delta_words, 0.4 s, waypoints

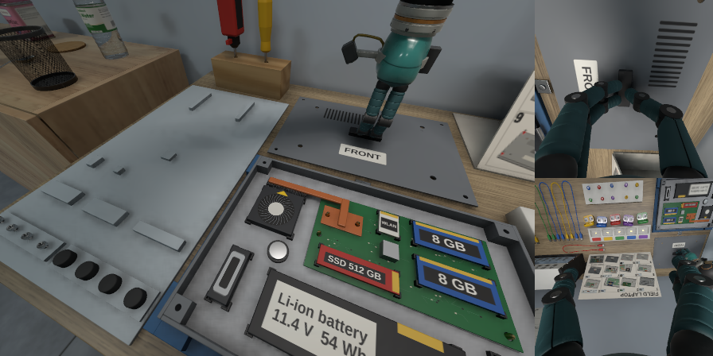R 469 -248 49, 0 100 0, -93 0 37, 126, tips 0 -75 146, 12 74 147, -12 74 147. L 191 215 318, 0 100 0, 37 0 93, 3, tips 0 10 144, 12 -11 146, -12 -11 146. Base. Head 22 49. Camera 236, 0 75 66, 100 0 0

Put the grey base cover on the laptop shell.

R right 0 tipaway 0 L left 8 up 51 near 23 ccw 1 close 3t500485493i500513494m500512494 B500500500
